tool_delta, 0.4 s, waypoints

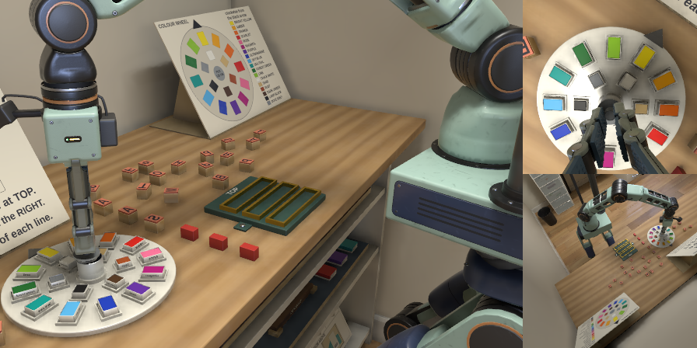R -236 359 613, -4 100 -2, -30 0 95, 13. Base. Camera 435, 0 40 92, 100 0 0

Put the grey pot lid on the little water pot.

R501500509500500500496 B500500500
